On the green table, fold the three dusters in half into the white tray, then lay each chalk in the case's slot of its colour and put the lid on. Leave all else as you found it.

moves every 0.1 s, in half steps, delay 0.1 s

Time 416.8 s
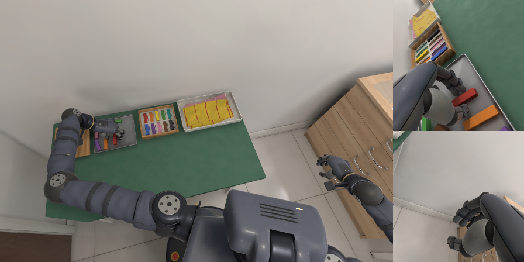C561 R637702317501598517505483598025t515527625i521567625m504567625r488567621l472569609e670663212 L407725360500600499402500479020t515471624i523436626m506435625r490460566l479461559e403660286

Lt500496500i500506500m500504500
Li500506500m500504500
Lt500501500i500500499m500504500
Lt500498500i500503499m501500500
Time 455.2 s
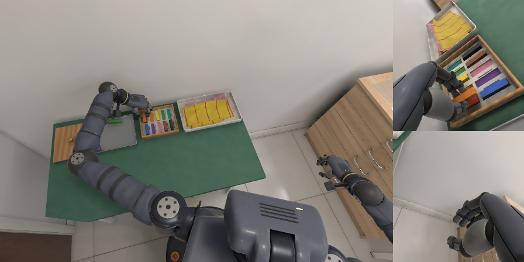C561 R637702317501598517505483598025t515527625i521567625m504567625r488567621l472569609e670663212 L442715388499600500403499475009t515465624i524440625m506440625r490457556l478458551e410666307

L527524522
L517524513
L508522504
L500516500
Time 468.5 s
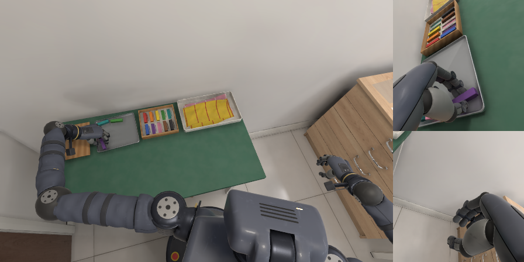C561 R637702317501598517505483598025t515527625i521567625m504567625r488567621l472569609e670663212 L393725353500600500414500450009t515465624i524440625m507440625r490460563l479461557e401660274

Lt501489497r500500497l500500498
Lt501488497r500500497l500500498
hold
L500498500m500506498r500499497l500499498
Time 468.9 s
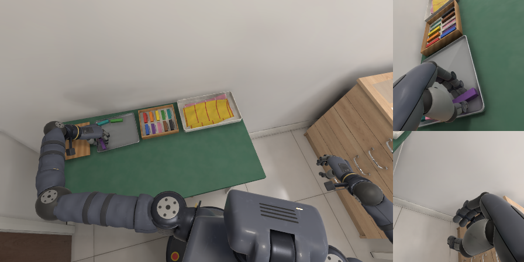C561 R637702317501598517505483598025t515527625i521567625m504567625r488567621l472569609e670663212 L393725353500600500414500450009t515466624i524441625m506441625r490460559l479460554e401660274

L500492500
L500484500
L504476501r499499499l500499498
L510470503
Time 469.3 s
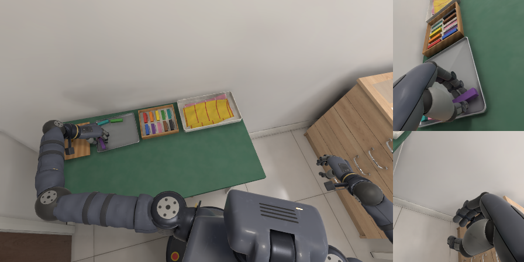C561 R637702317501598517505483598025t515527625i521567625m504567625r488567621l472569609e670663212 L393723353499600500414499450009t515466625i524441625m506441626r490459557l479459552e401660274

L524470509500504500500
L539472514500506500500r500498499
L553476520500508500500
L561478523500508500500
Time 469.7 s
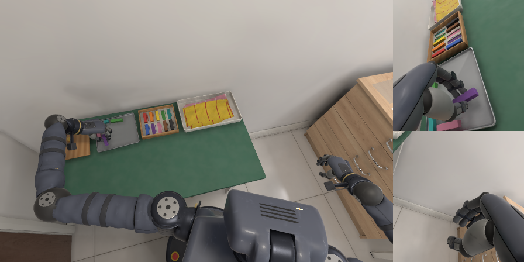C561 R637702317501598517505483598025t515527625i521567625m504567625r488567621l472569609e670663212 L400716355499600500412499452009t515466625i524441625m506441626r490457556l478458551e401659273

L566486526499510498500
L569496527499510498500
L571500528500510500500
L571500528500510500500
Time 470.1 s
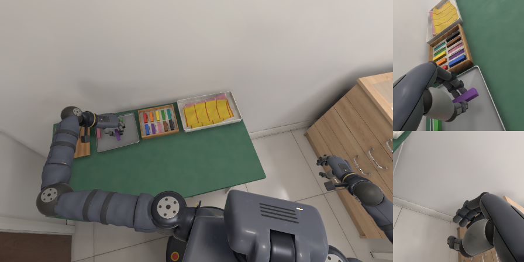C561 R637702317501598517505483598025t515527625i521567625m504567625r488567621l472569609e670663212 L415714361500600500409500459009t515465625i524441625m506441626r490457556l478458551e401659277

L573500528500510500500
L571500528500510500500
L571498526502510499500
L571500526502510499500
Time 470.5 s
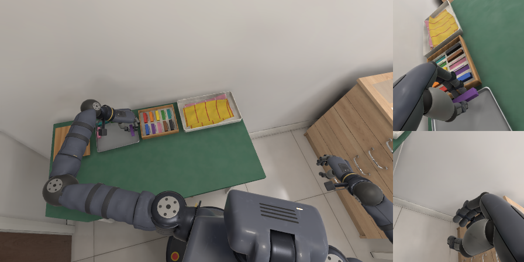C561 R637702317501598517505483598025t515527625i521567625m504567625r488567621l472569609e670663212 L431714367499600499406499466009t515465625i524441625m506441626r490457556l478458551e402660284

L568504525500510500500
L564508524500508500500
L554514521500506500500
L546518518500504500500
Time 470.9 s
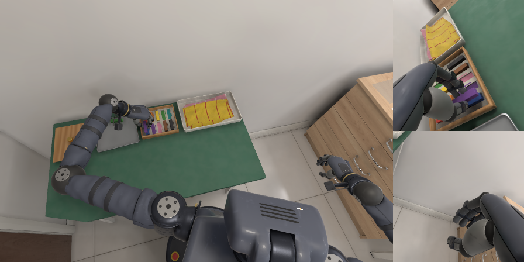C561 R637702317501598517505483598025t515527625i521567625m504567625r488567621l472569609e670663212 L445715373499600500404499473009t515465625i524441625m506441626r490457556l478458551e404662292

L532522512500504500500
L519524506
L509522501
L503516501
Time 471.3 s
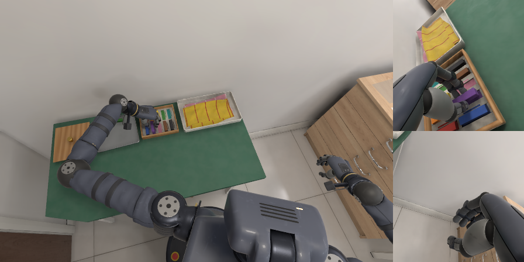C561 R637702317501598517505483598025t515527625i521567625m504567625r488567621l472569609e670663212 L452720375499600499403499475009t515465625i524441625m506441626r490457556l478458551e406664298

L500508500
hold
hold
hold
L500500500
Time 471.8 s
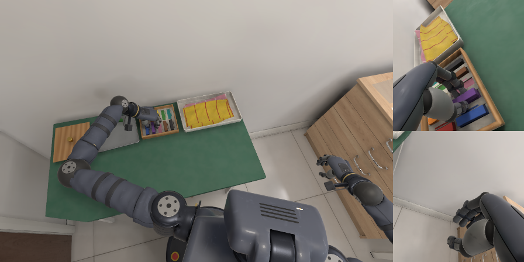C561 R637702317501598517505483598025t515527625i521567625m504567625r488567621l472569609e670663212 L452722375499600500403499475009t515465625i524441625m506441626r490457556l478458551e406664298

L500502500
hold
L500504500
L500506500
L500506500
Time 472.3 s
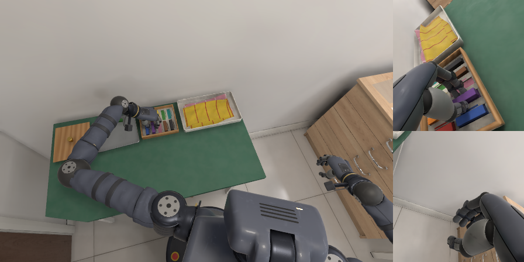C561 R637702317501598517505483598025t515527625i521567625m504567625r488567621l472569609e670663212 L452723375499600500403499475009t515465625i524441625m506441626r490457556l478458551e406664298

L500504500
L500504500
hold
hold
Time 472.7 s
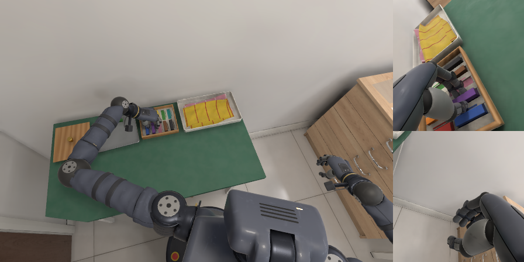C561 R637702317501598517505483598025t515527625i521567625m504567625r488567621l472569609e670663212 L452724375499600500403499475009t515465625i524441625m506441626r490457556l478458551e406664298

L500500500
hold
Lt501490497i499505499m500505498
Lt500497499i500502499m500502499
Lt500501500i500499500m500499500
Lt500502500i500498500m500498500
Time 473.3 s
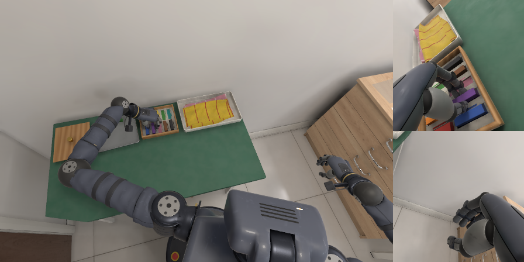C561 R637702317501598517505483598025t515527625i521567625m504567625r488567621l472569609e670663212 L452724375499600500403499475010t515466625i524441626m506441626r490457556l478458551e406664298

Lt500503500i500496500m500496500
hold
Lt500502500i500498500
hold
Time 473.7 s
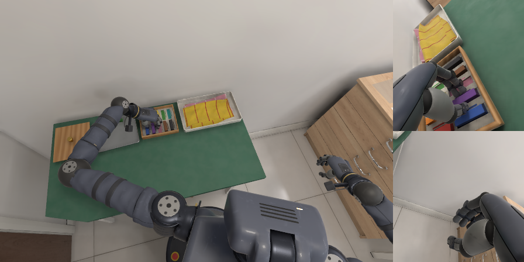C561 R637702317501598517505483598025t515527625i521567625m504567625r488567621l472569609e670663212 L452724375499600500403499475016t515469625i524438625m506437626r490457556l478458551e406664298

hold
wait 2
L500498500
L500496500
L500494500r500501501l500501501
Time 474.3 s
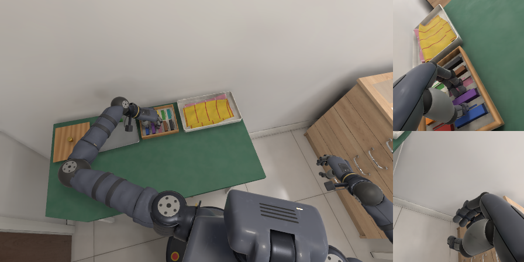C561 R637702317501598517505483598025t515527625i521567625m504567625r488567621l472569609e670663212 L452724375499600500403499475018t515470625i524437625m506436626r490457556l478458551e406664298

L500492500r500501502
L500488500m500501500r500502506l500501504
L500484500r500501504
L500478500t500499500r500501507l501501506
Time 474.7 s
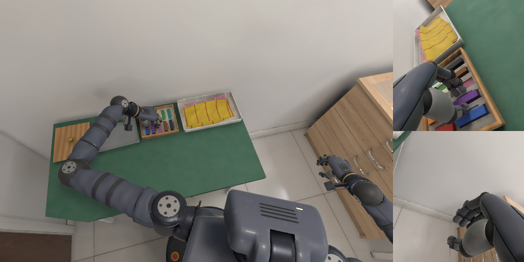C561 R637702317501598517505483598025t515527625i521567625m504567625r488567621l472569609e670663212 L452722375499600500403499475018t515470625i524437625m506437626r490459560l478460553e406664298

L500474500500502500500r500501505
L500474500r500501503l501501504
L500476500r500500502
L500486500r500500501
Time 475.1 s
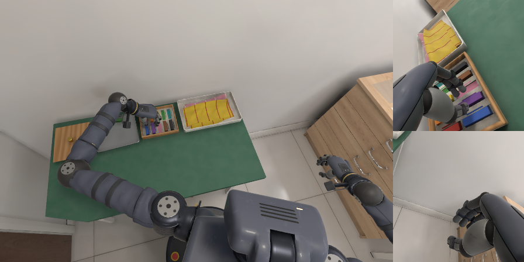C561 R637702317501598517505483598025t515527625i521567625m504567625r488567621l472569609e670663212 L452716375499600500403499476017t515469625i524437625m506437626r490460565l479461559e406664298

hold
hold
L494498500
L485498499t500501500m500499500
L475498496
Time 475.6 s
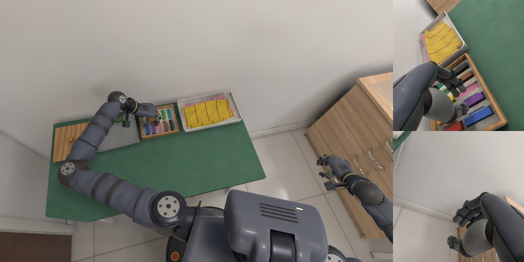C561 R637702317501598517505483598025t515527625i521567625m504567625r488567621l472569609e670663212 L451715375499600500403499476017t515469625i524437625m506437626r490460566l479461559e406663298

L469498496500498500500
L460498495
L451498494502498499500i499499500
L443498494
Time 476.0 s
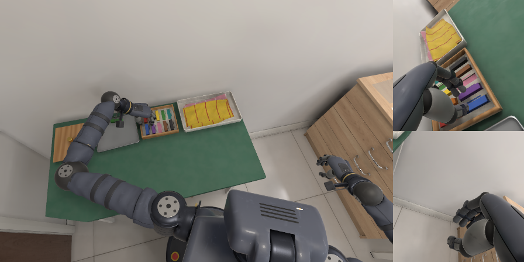C561 R637702317501598517505483598025t515527625i521567625m504567625r488567621l472569609e670663212 L444715374499600500403499475018t515470625i524437625m506436626r490460566l479461559e405663295

L436498493
L429500491501498502500
L425502492
L423502491500498500500
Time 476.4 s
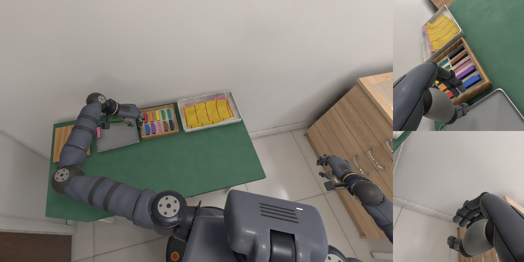C561 R637702317501598517505483598025t515527625i521567625m504567625r488567621l472569609e670663212 L430714373499600501403500474019t515470625i523436625m506436626r490460566l479461559e404662292

L423502491500498500500
L423504491503498501500
L423504493503498501500
L423502491
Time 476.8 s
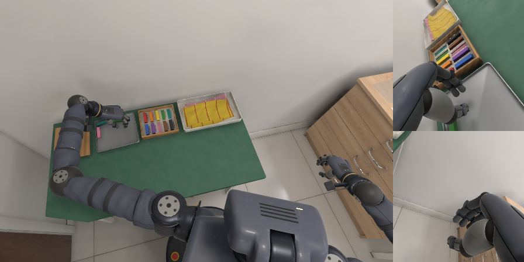C561 R637702317501598517505483598025t515527625i521567625m504567625r488567621l472569609e670663212 L413715371499600502404500472019t515470625i523436625m506436626r490460566l479461559e404661291

L425502492501498502500
L430506493
L436510493500498500500
L447514493
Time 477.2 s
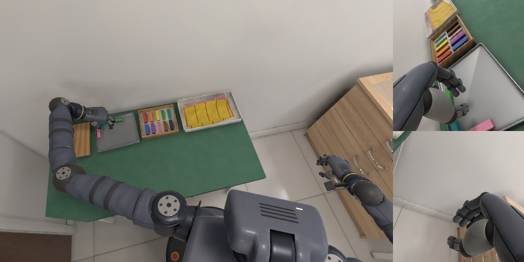C561 R637702317501598517505483598025t515527625i521567625m504567625r488567621l472569609e670663212 L396716369499600503404500471019t515470625i523436625m506436626r490460566l479461559e405662294

L456520496
L468524499
L480524498501498502500
L491520499
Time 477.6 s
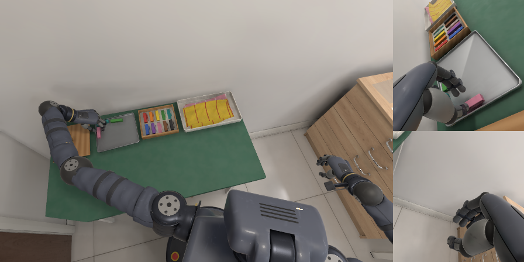C561 R637702317501598517505483598025t515527625i521567625m504567625r488567621l472569609e670663212 L386720368500600503405501470019t515470625i523436625m506436626r490460566l479461559e407665301

L495514498
L500508500
hold
hold
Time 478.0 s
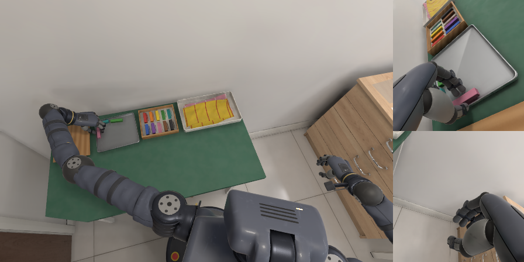C561 R637702317501598517505483598025t515527625i521567625m504567625r488567621l472569609e670663212 L385723368499600503405500469019t515470625i523436625m506436626r490460566l479461559e408666302

hold
L502500499
L504500501
L505500502
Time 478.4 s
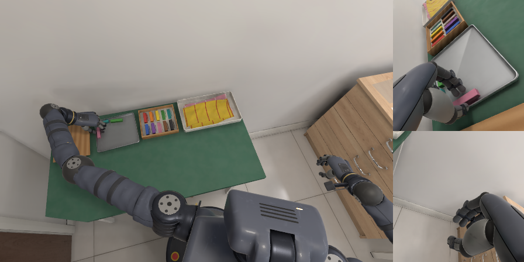C561 R637702317501598517505483598025t515527625i521567625m504567625r488567621l472569609e670663212 L385723368499600503405500470019t515470625i523436625m506436626r490460566l479461559e408666301

L505498502
L507500502
L509500501
L507500502
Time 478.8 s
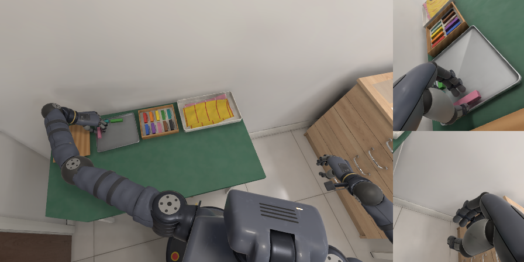C561 R637702317501598517505483598025t515527625i521567625m504567625r488567621l472569609e670663212 L387723369499600503405500470019t515470625i523436625m506436626r490460566l479461559e407666301

L507500502
L510500503
L507500502
L504500501
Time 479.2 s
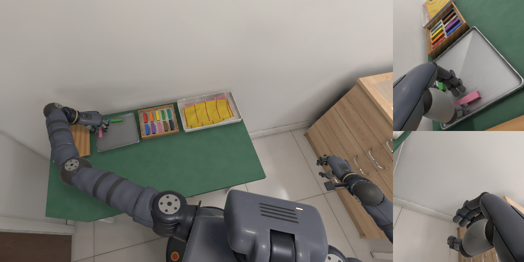C561 R637702317501598517505483598025t515527625i521567625m504567625r488567621l472569609e670663212 L389723369499600503405500470019t515470625i523436625m506436626r490460566l479461559e407665300

hold
hold
hold
L497500499500504500500
L497500499500506500500
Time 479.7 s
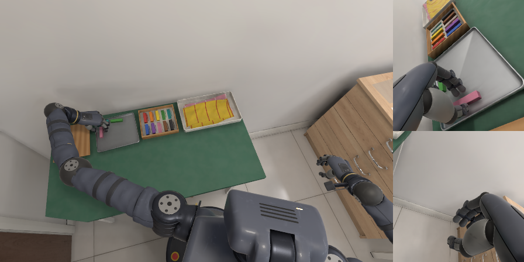C561 R637702317501598517505483598025t515527625i521567625m504567625r488567621l472569609e670663212 L389723369499600503405500469019t515470625i523436625m506436626r490460566l479461559e407665299

L497502499500506500500
L499504498500506500500
L499506498500504500500
L499506498500504500500
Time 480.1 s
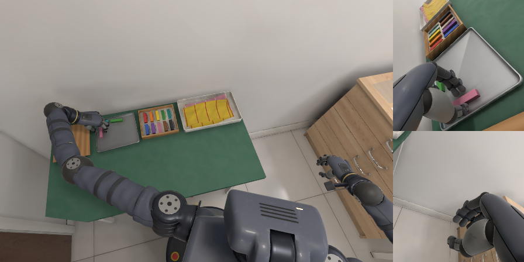C561 R637702317501598517505483598025t515527625i521567625m504567625r488567621l472569609e670663212 L388724369499600504403500474019t515470625i523436625m506436626r490460566l479461559e407666301

L500506500
hold
hold
hold
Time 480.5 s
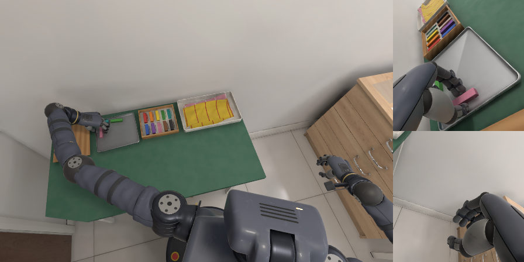C561 R637702317501598517505483598025t515527625i521567625m504567625r488567621l472569609e670663212 L388725369499600504403500476019t515470625i523436625m506436626r490460566l479461559e408666302

Lt500494500i500505500m500506500
hold
Lt500494500i500506500m500506500
Lt500499499i500506499m500501499
Lt500494498i500502499m500503498
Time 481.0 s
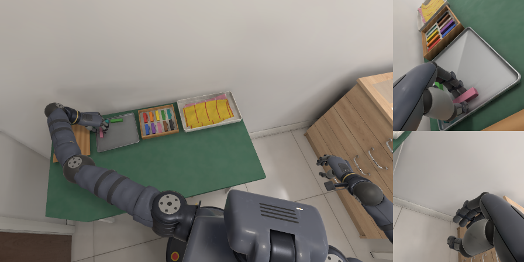C561 R637702317501598517505483598025t515527625i521567625m504567625r488567621l472569609e670663212 L388725369499600504403500476011t515467625i524440626m507441626r490460566l479461559e408666302

Lt501489497i500503499m499505498r500500498l500500498
Lt502485495i499503498m499507497r500500497
Li499505498r500500497l501500497
Lt501487496r500500497
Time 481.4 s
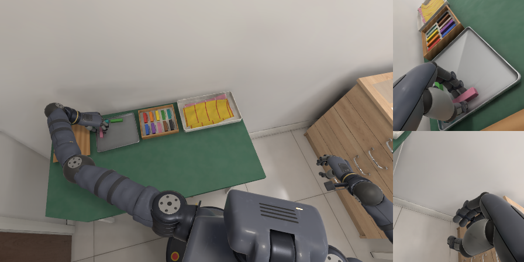C561 R637702317501598517505483598025t515527625i521567625m504567625r488567621l472569609e670663212 L388725369499600504403500476009t515465624i524440625m506441626r490460564l479461558e408666302

Lt501488496i499506498r500500497l501499497
Lr500500497
hold
Lr500499497l500500498
L500496500
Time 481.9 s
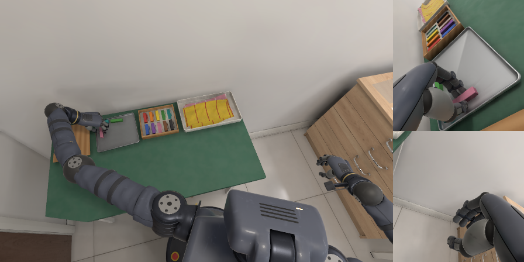C561 R637702317501598517505483598025t515527625i521567625m504567625r488567621l472569609e670663212 L388725369499600504403500476009t515465624i524440625m506441626r490460560l479460554e408666302

L500488500
L502480499r499499498l500499498
L506472500
L518470502
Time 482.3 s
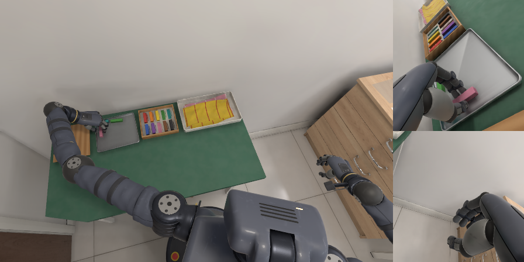C561 R637702317501598517505483598025t515527625i521567625m504567625r488567621l472569609e670663212 L389723369499600503403500476009t515465624i524440625m506441626r490459558l479460552e408666301

L535472503t500488496r500499499l500499499
L550476504
L560476507500502500500
L568480508
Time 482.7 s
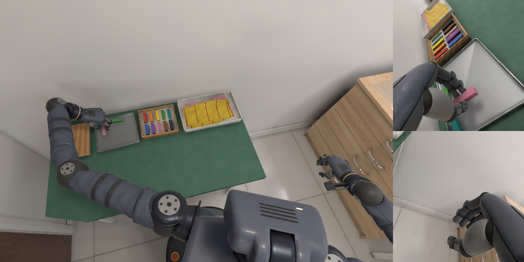C561 R637702317501598517505483598025t515527625i521567625m504567625r488567621l472569609e670663212 L396717370499600503403500476009t515465624i524440625m506441626r490458556l478458551e405663296

L573490509
L575496508
L575498510499502498500
L575500510
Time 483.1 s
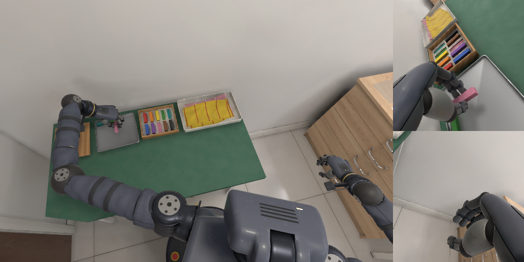C561 R637702317501598517505483598025t515527625i521567625m504567625r488567621l472569609e670663212 L412714371498600503403499477009t515465624i524441625m506441626r490458556l478458551e404661292

L577500509
L575500508500502500500
L575500508
L575500510
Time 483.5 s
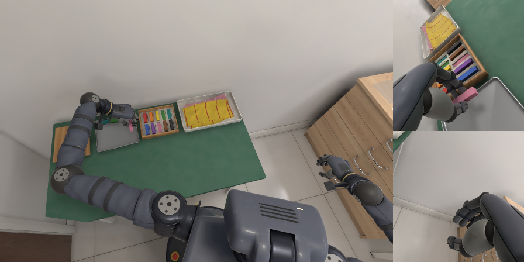C561 R637702317501598517505483598025t515527625i521567625m504567625r488567621l472569609e670663212 L428714373499600503402499478009t515465624i524441625m506441626r490458556l478458551e404661292

L575500510
L575502508502502499500
L570506507
L564512507
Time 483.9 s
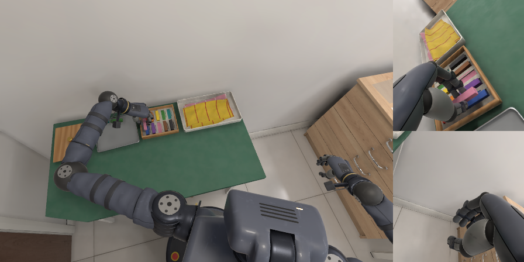C561 R637702317501598517505483598025t515527625i521567625m504567625r488567621l472569609e670663212 L445714375498600503402499479009t515465624i524441625m506441626r490458556l478458551e405663296

L553516507
L542520505
L527524503
L515522501
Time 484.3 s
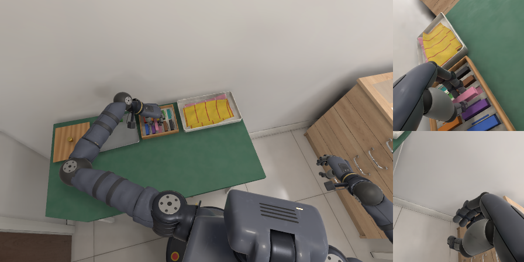C561 R637702317501598517505483598025t515527625i521567625m504567625r488567621l472569609e670663212 L457718377498600503402499479009t515465624i524441625m506441626r490458556l478458551e407665300

L506518500
L500512500
hold
hold
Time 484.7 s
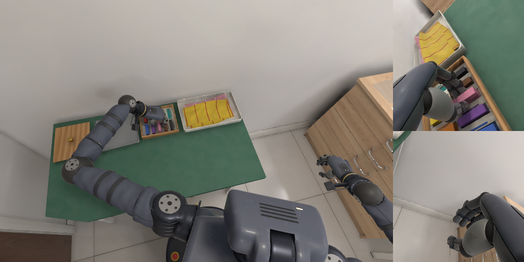C561 R637702317501598517505483598025t515527625i521567625m504567625r488567621l472569609e670663212 L459722377499600503402499479009t515465624i524441625m506441626r490458556l478458551e407665301

hold
L500500500500502500500
hold
L500502500
L500504500
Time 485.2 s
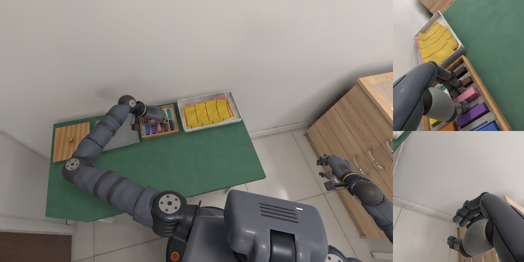C561 R637702317501598517505483598025t515527625i521567625m504567625r488567621l472569609e670663212 L459722377499600504402500480009t515465624i524441625m506441626r490458556l478458551e407665301

L500506500
L500506500
L500504500
L500504500
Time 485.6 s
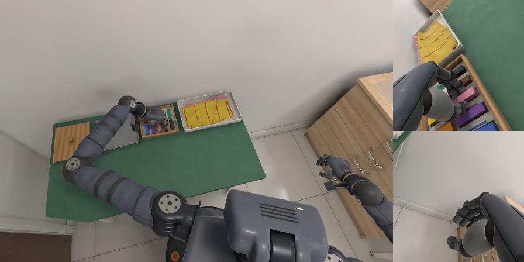C561 R637702317501598517505483598025t515527625i521567625m504567625r488567621l472569609e670663212 L459724377499600504402499480009t515465624i524441625m506441626r490458556l478458551e408666301

hold
hold
Lt500491497m500505498r500499500
Lt500497499i500502499m500502499r500499500
Lt500501500i500499500m500499500r500501500
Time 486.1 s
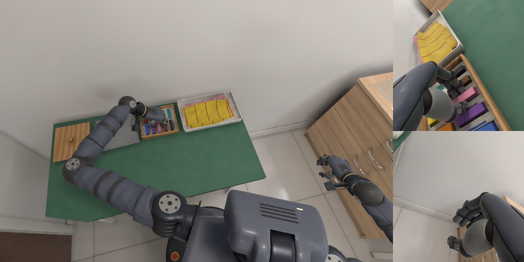C561 R637702317501598517505483598025t515527625i521567625m504567625r488567621l472569609e670663212 L459724377499600504402500480009t515466624i524441625m506441625r490457556l478458551e408666301

Lt500501500i500497500m500497500r500501500
Lt500502500i500496500m500496500
hold
Li500499500
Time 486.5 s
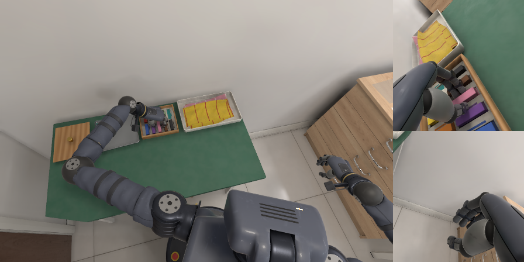C561 R637702317501598517505483598025t515527625i521567625m504567625r488567621l472569609e670663212 L459724377499600504402500480014t515468625i524438625m506440625r490458556l478458551e408666301

Li500501500m500498501
Lm500498501
L502498499
L502496499m500497501
L500494500
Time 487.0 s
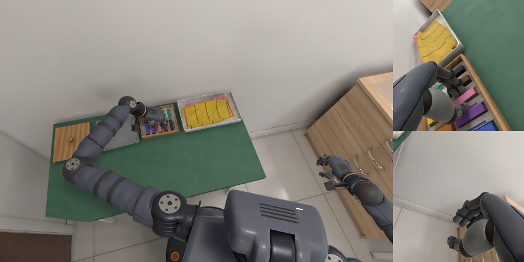C561 R637702317501598517505483598025t515527625i521567625m504567625r488567621l472569609e670663212 L459724377499600504402500480015t515469624i524438625m506439625r490458556l478458551e408666301

L500492500m500498501
L500488500r500500501l500501501
L498484501m500501500r500501502l500501503
L498478501i500499500r500501506l500501503
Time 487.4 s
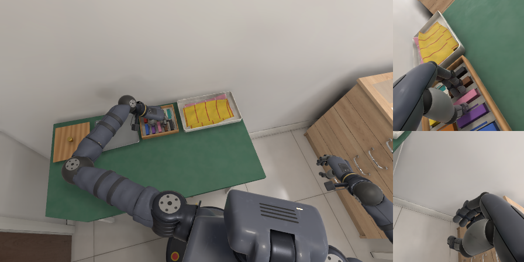C561 R637702317501598517505483598025t515527625i521567625m504567625r488567621l472569609e670663212 L459722377499600504402500480017t515469624i524438625m506436626r490458556l478459551e407665301

L500474500r500501504l501502506
L500474500l500501504
L500476500r500500502l500500503
L500486500l500500502
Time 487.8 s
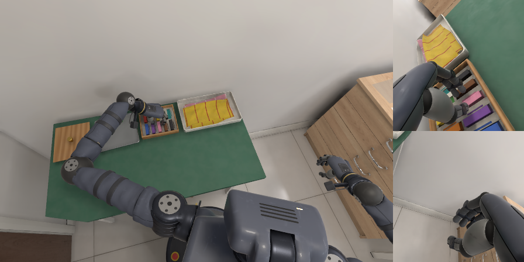C561 R637702317501598517505483598025t515527625i521567625m504567625r488567621l472569609e670663212 L459717377499600504402500480017t515469624i524437625m506437626r490459561l478461556e407665301

Lr500500502l501501502
Lr500500502l501500502
Lr500500502l501500501
Lr500500502
L496500499500496500500
